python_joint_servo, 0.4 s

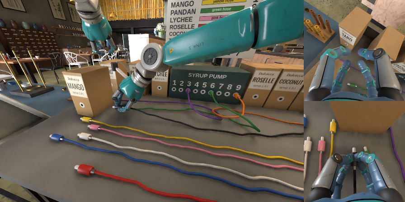R joints 83 10 -89 60 -75 34 -69, 511 154 52, 12 64 -76, 60 -66 -46, 11, tips 0 -6 121, 6 0 122, 0 18 122, -18 0 122. L joints 103 54 -99 99 -125 66 62, 628 225 236, 73 17 -66, 67 -38 64, 25, tips 0 19 123, 19 0 123, 0 -19 123, -20 0 124. Torso joints 447. Base. Head 4 27. Camera 168 7 249, 88 7 -46, 7 -100 0
right.servo_j([1.457, 0.175, -1.545, 1.044, -1.314, 0.585, -1.196])
right.gripper.move(0.011)
right.move_thumb(0.000, -0.006, 0.121)
right.move_index(0.006, 0.000, 0.122)
right.move_middle(0.000, 0.018, 0.122)
right.move_ring(-0.018, 0.000, 0.122)
left.servo_j([1.792, 0.934, -1.727, 1.727, -2.181, 1.147, 1.085])
left.gripper.move(0.025)
left.move_thumb(0.000, 0.019, 0.123)
left.move_index(0.019, 0.000, 0.123)
left.move_middle(0.000, -0.019, 0.123)
left.move_ring(-0.020, 0.000, 0.124)
torso.move(0.447)
base.move(0.000, 0.000, 0.000)
head.move(0.075, 0.478)

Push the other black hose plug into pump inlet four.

right.servo_j([1.487, 0.196, -1.539, 1.077, -1.312, 0.600, -1.166])
right.gripper.move(0.000)
right.move_thumb(0.000, 0.003, 0.116)
right.move_index(-0.010, 0.000, 0.110)
right.move_middle(0.000, 0.001, 0.113)
right.move_ring(-0.001, 0.000, 0.113)
left.move_middle(0.000, -0.020, 0.124)
left.move_ring(-0.019, 0.000, 0.124)
